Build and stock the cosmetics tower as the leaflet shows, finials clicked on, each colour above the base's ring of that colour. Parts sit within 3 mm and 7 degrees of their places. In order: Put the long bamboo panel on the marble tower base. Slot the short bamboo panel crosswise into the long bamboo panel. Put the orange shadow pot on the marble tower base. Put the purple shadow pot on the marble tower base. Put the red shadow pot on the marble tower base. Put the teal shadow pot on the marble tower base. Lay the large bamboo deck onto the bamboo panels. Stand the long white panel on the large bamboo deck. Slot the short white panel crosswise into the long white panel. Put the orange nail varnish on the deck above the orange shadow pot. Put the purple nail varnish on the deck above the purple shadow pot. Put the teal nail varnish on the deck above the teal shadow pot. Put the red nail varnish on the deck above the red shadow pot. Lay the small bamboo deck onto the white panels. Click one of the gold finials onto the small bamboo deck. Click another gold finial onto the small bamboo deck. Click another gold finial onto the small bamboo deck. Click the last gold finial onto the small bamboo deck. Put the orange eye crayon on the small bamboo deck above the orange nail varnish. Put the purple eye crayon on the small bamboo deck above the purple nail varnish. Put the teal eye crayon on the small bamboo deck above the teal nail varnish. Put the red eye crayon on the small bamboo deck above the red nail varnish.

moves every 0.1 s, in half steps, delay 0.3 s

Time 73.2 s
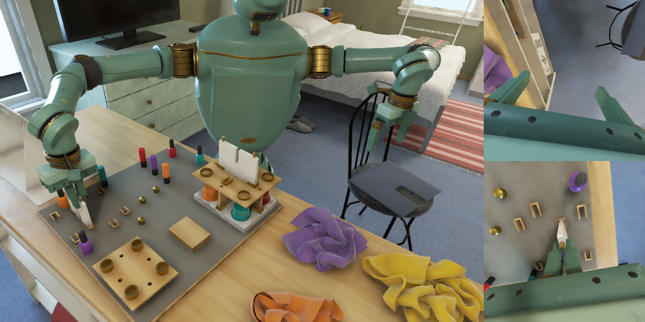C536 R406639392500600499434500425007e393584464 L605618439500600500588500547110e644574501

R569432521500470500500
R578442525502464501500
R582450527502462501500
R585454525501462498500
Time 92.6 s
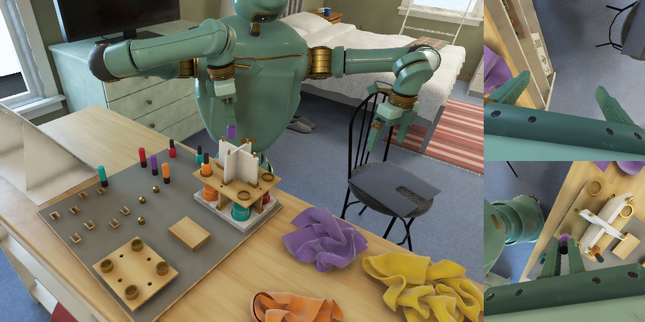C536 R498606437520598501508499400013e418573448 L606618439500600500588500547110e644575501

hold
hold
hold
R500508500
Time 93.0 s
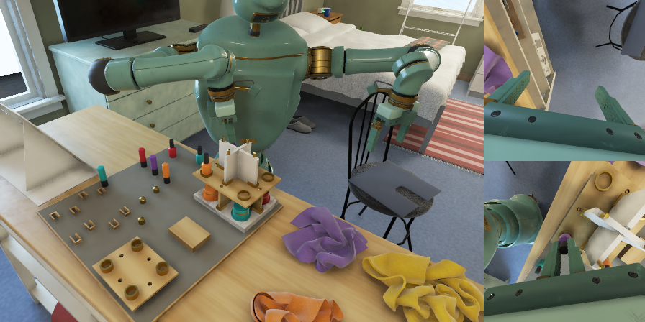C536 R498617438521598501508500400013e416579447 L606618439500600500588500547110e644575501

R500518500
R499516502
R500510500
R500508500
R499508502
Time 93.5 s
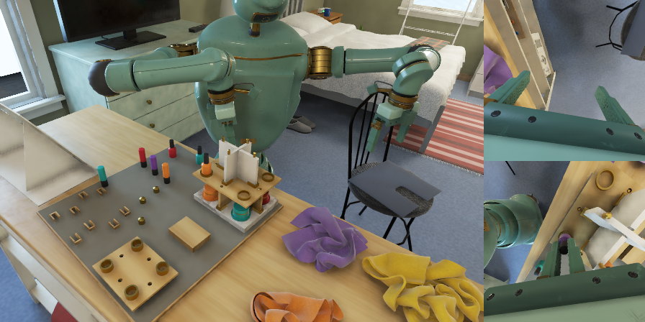C536 R498620438521598501508500400013e416581447 L606618439500600500588500547110e644575501

R499506502
hold
hold
R499500502500500500517
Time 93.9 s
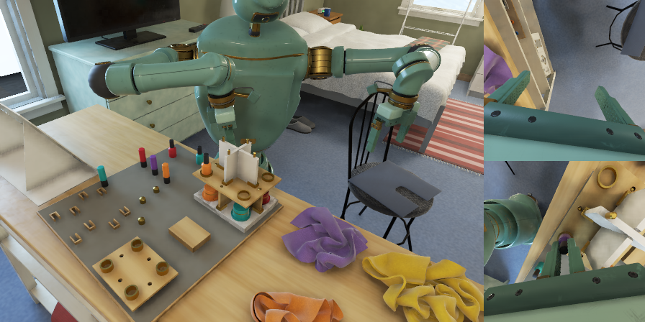C536 R498622437521598501508500400013e416582447 L606618439500600500588500547110e644575501

hold
hold
R502498501
R500488500
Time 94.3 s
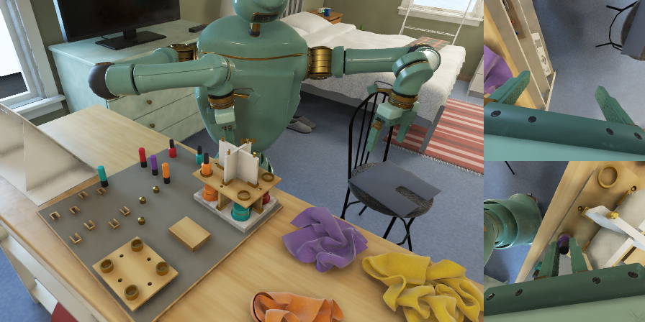C536 R498622438521598501508500400030e416582447 L606618439500600500588500547110e644575501

R499468502
R493452508501494498500
R484446517501484496500
R474460526502476494500
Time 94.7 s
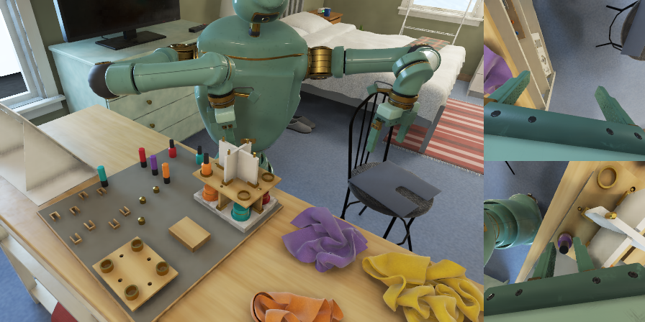C536 R498621437521598501508500400030e416582447 L606619439500600500588500547110e644575501

R470484531505470493500
R467504534505466493500
R466514536505466493500
R465518538505466493500
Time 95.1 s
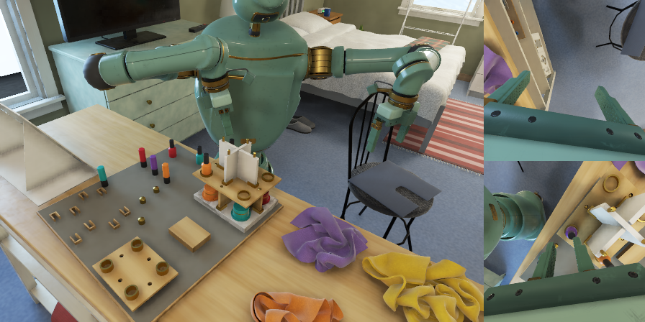C536 R494611442524597505521500402030e413577449 L606618439500600500588500547110e644575501

R465522538505466493500
R466524536505466493500
R466526536505466493500
R464528535505466493500
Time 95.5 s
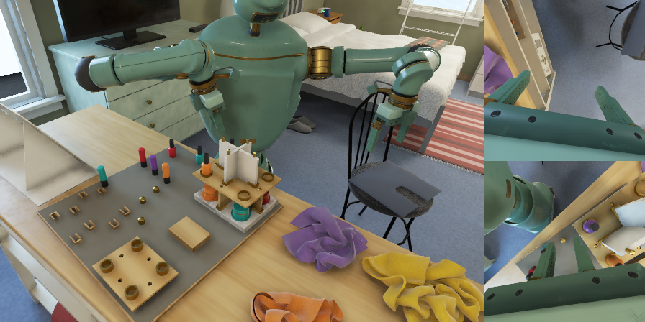C536 R486615449526595515545501411030e405581454 L606618439500600500588500547110e644575501

R464532537505466493500
R465542538505468493500
R466556536505468493500
R472560527504474495500
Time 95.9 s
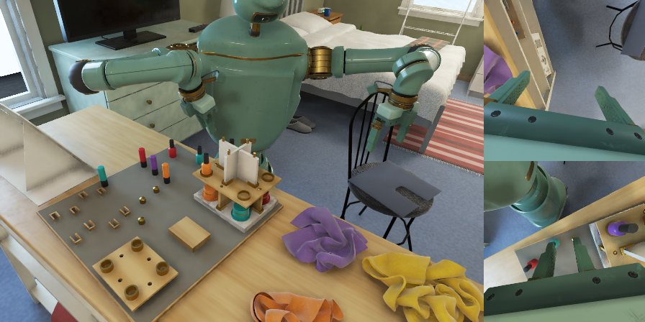C536 R479621457526593524567501425030e397585460 L606618439500600500588500547110e644575501

R483554517503484499500
R493538508
R499516504500498500500
hold
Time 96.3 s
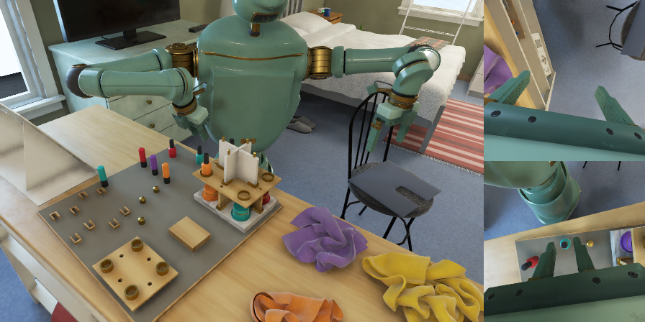C536 R473633463524592532581499441030e391591467 L605618439500600500588500547110e644575501

hold
R500514500
R500528500
R500538500
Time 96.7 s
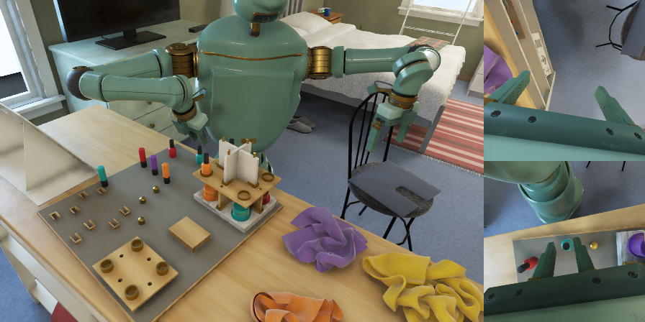C536 R472636464524591533582500443030e390593467 L605618439500600500588500547110e644575501

R500540500
R499528502
R500512500500500500470
R499504502
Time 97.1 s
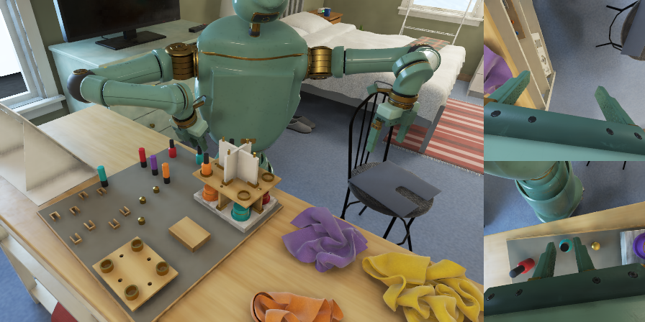C536 R472643463523591533582500442030e390595467 L605618439500600500588500547110e644575501

hold
hold
R499480502
R500456500
R501428498
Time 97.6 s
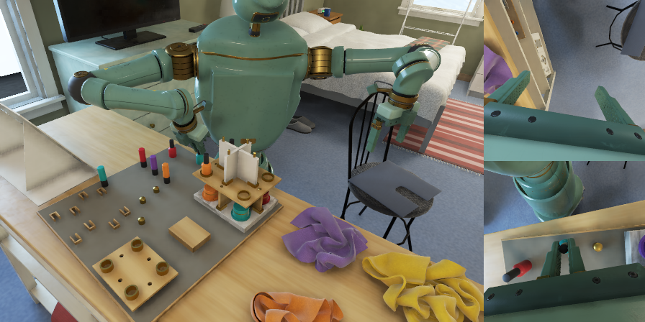C536 R472646463523591533582500443013e390597468 L606618439500600500588500547110e644575501

R503408497500502500500
R506398491500504500500
R508396486502506501500e515452484
R514396476502512501500e521450480
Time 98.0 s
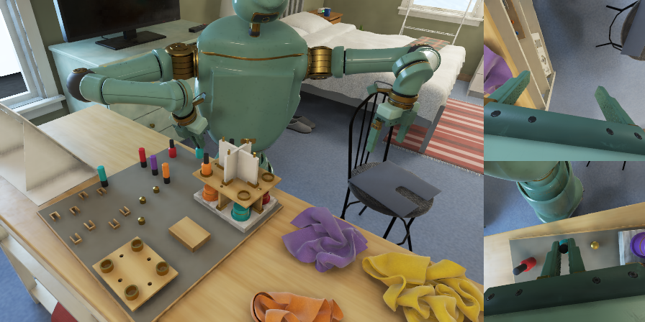C536 R472637463524592533582500442013e390594467 L605618439500600500588500547110e644575501

R520400467500516500500
R528408453501522498500
R535418441501528498500
R539436430500532500500
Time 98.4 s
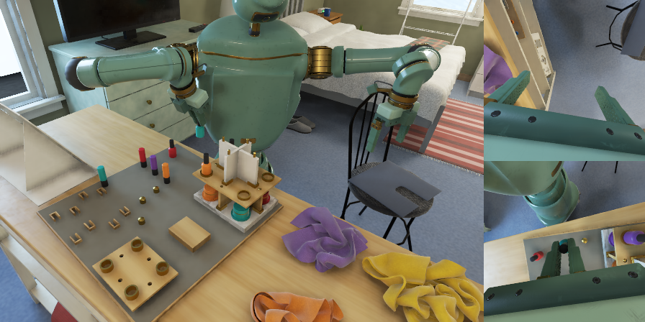C536 R474615460525591532578500438013e394584464 L605618439500600500588500547110e644574501

R542452422498536499500
R543468420498538499500
R544478418498538499500
R544484418500538500500
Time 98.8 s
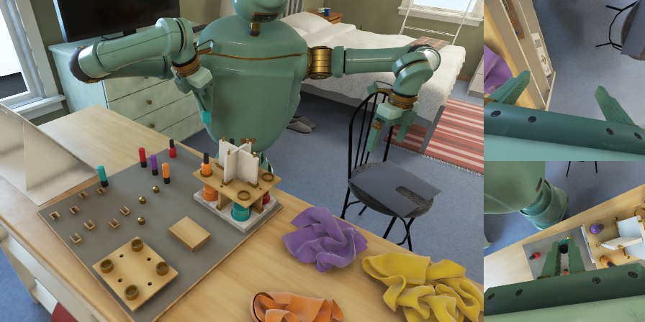C536 R481597448531591527565500424013e401576458 L605618439500600500588500547110e644575501

R544486418498538499500
R544488418498538499500
R542492418498538499500
R542504418497538501500
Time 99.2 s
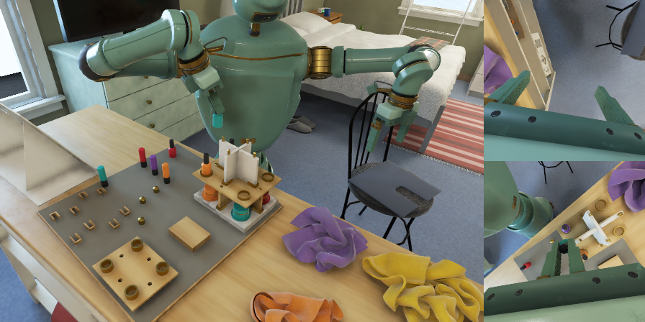C536 R490592431537591518542501409013e411572452 L605618439500600500588500547110e644575501

R542518418497538501500
R540544423498534499500
R533568434498530499500
R522588451498522499500
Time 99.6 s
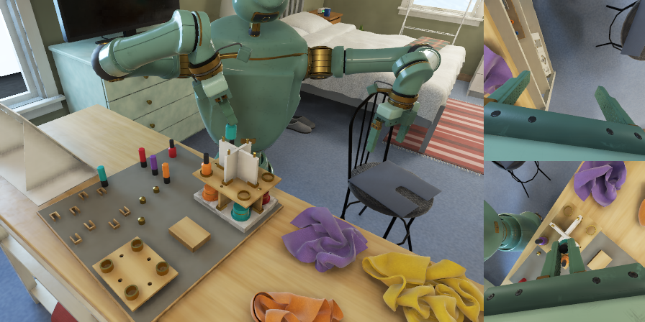C536 R499590413541591508516501401013e422570447 L605618439500600500588500547110e644575501

R515594469498516499500
R508582486
R501562496
R500534500
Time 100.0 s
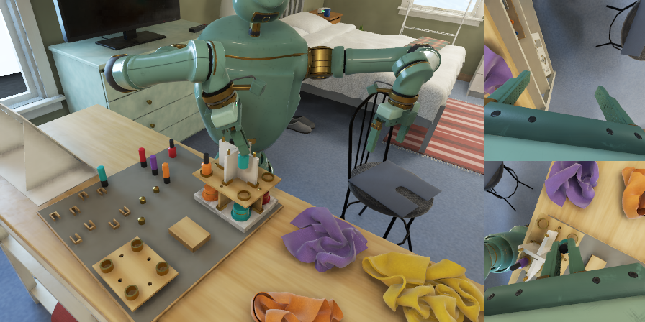C536 R506603399541591499495501400013e429576442 L606619439500600500588500547110e644575501

hold
hold
hold
R499508502
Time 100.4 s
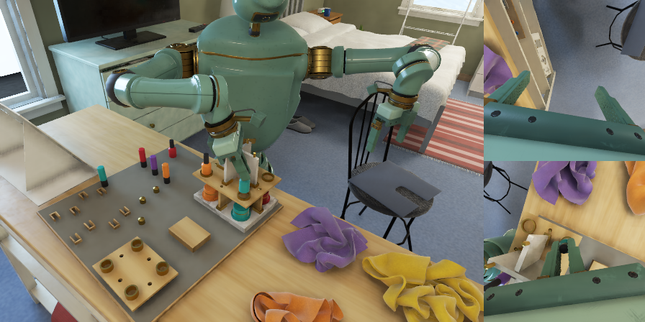C536 R507617397541591497492500400013e428584442 L605618439500600500588500547110e644575501

R500518500
R498516499
R499510502
R499508502
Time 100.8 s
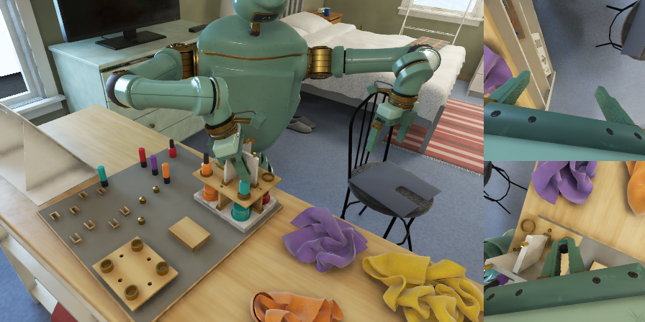C536 R507618397541591497492500400013e428585442 L606618439500600500588500547110e644575501

R499508502
R499506502
hold
hold
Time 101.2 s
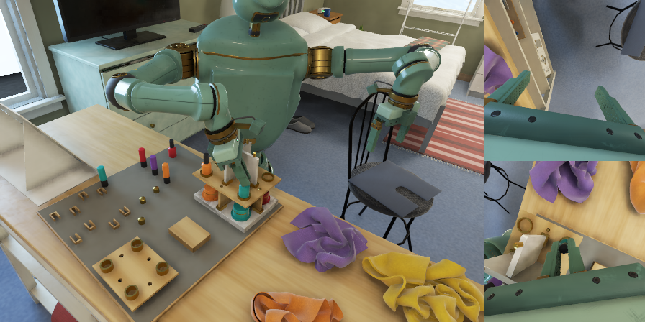C536 R507621397541591497492500400013e428587442 L606618439500600500588500547110e644575501

R500500500500502500517
hold
R499498502500500500500
R499498502
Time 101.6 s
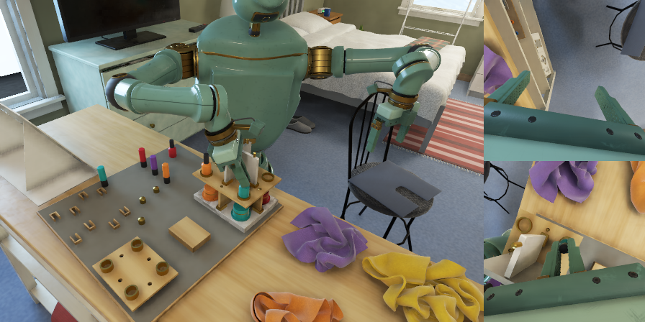C536 R507622397541591496491500400014e428587442 L606618439500600500588500547110e644575501

R499488502
R499470502
R499444504
R494418509501502503500
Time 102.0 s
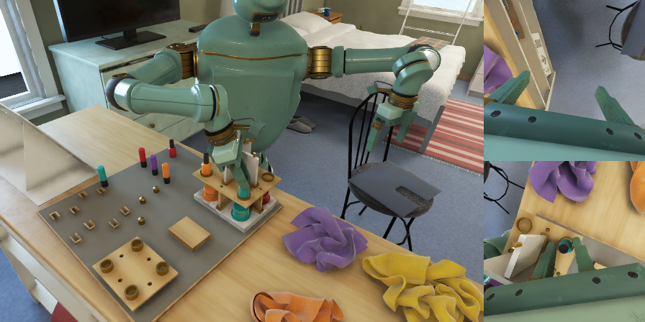C536 R507622397541591496491500400030e428587442 L606618439500600500588500547110e644575501

R483410521505506509500
R467416539509512515500
R454440555511516520500
R446468564513518522500
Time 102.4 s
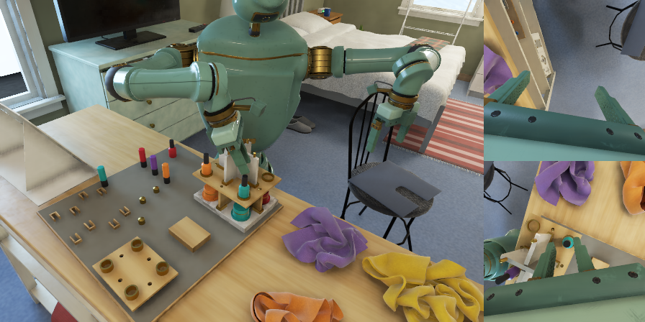C536 R506608398540592497490501401030e428581442 L606618439500600500588500547110e644575501

R442496569514520525500
R441514571515522528500
R441524571517522528500
R440528573517522526500
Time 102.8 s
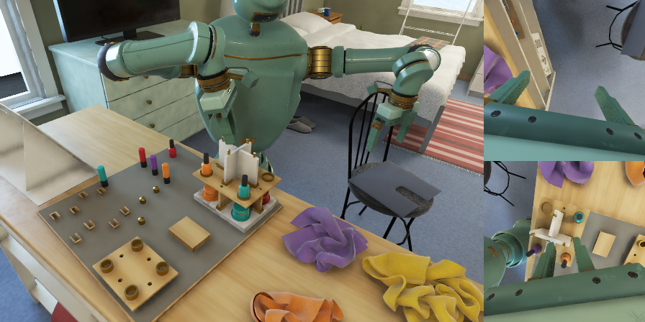C536 R496598410526596500477506403030e425569446 L606618439500600500588500547110e644575501

R440532573517522526500
R440532573515522528500
R440532573515520528500
R442530574517520526500
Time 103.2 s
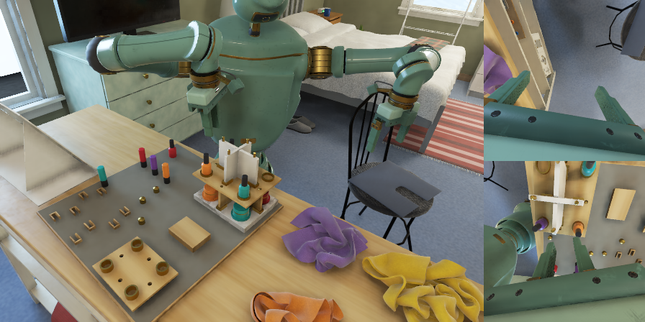C536 R484603425508599508460511409030e417567450 L606619439500600500588500547110e644575501

R442530574517522526500
R442530574516522526500
R442530576516522526500
R442532576517522528500
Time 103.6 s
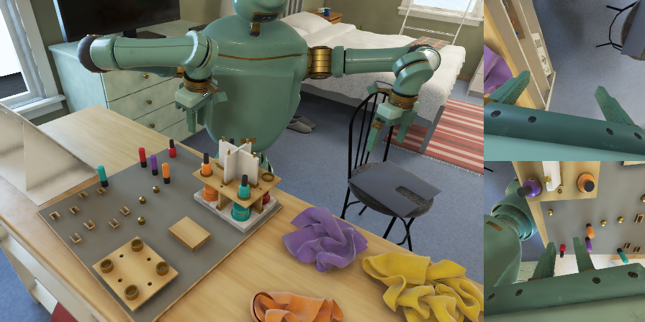C536 R471609440492598519444511418030e410567454 L606618439500600500588500547110e644575501

R444536575517520528500
R444542575516520526500
R446552571514520525500
R450564564514520523500
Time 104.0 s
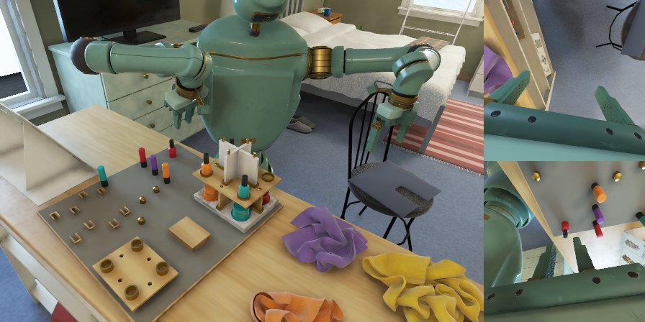C536 R459616456477592532430507429030e403570458 L605618439500600500588500547110e644575501

R465568550512516518500
R479560530507508509500
R492540514
R498518506499500502500
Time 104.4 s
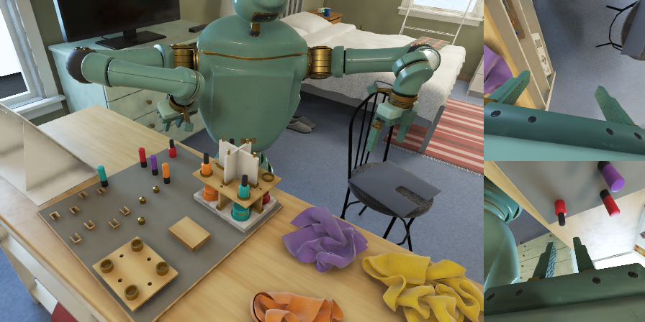C536 R448629470468583545419501441030e397578462 L605618439500600500588500547110e644575501

hold
hold
hold
R500512500
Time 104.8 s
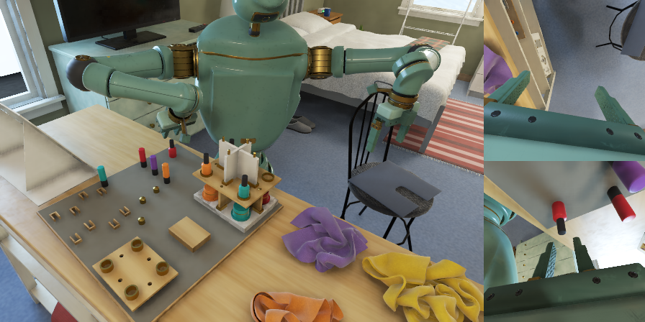C536 R447636473466581547418499443030e395584462 L605618439500600500588500547110e644575501

R499528502
R499538502
R499540502
R500528500
R500512500500500500470
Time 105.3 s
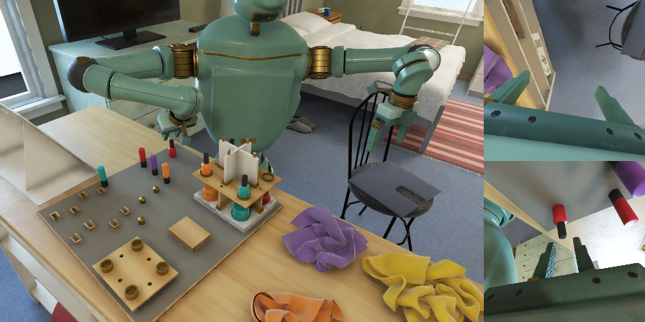C536 R447639473466581547418499443030e395585462 L606618439500600500588500547110e644575501

R500504500
hold
hold
hold
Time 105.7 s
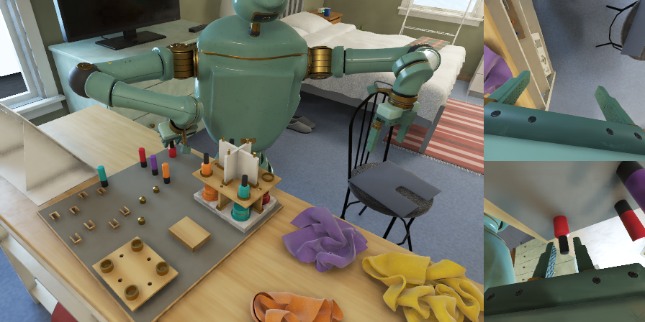C536 R447645472466581548418499443019e396588461 L605618439500600500588500547110e644575501

hold
R499480502
R500456500
R505428498500496500500
R512408492502490501500
R525402480502482501500
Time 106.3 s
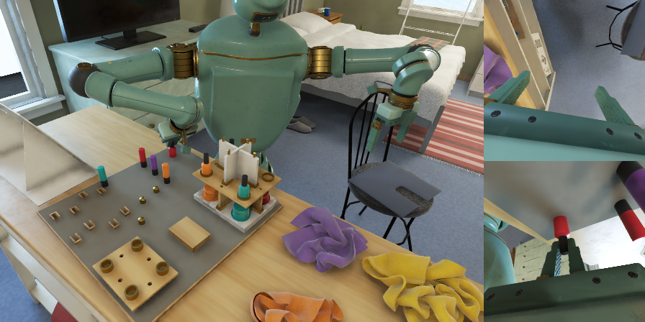C536 R447644472466581548418499443013e396588461 L605619439500600500588500547110e644575501

R539408468502472501500
R547426463501466503500e576418466 Le500502500
R552442461499464502500e582416473
R554456457500462500500e582428479
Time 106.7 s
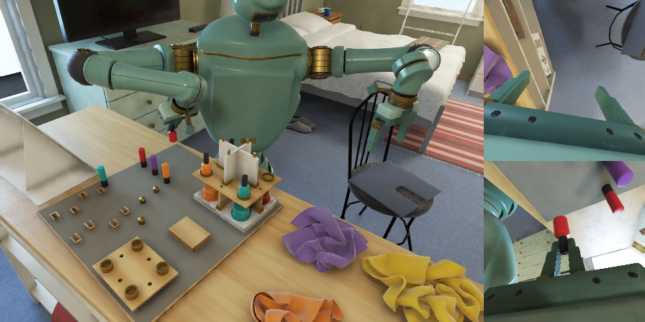C536 R449626470463581545423500437013e399577460 L605618439500600500588500547110e644575501

R554466457500462500500e578442484
R554470457500462500500e578450488
R554472457498462499500
R553472459498462499500
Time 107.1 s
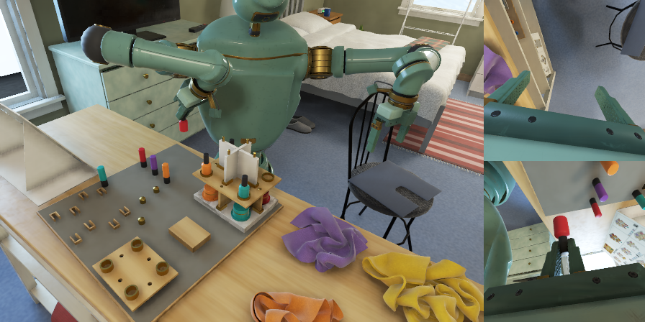C536 R460612462452581534442499419013e416560454 L606618439500600500588500547110e644575501

R554472457498462499500
R555472455500462500500
R555472455500462500500
R557472456498462499500
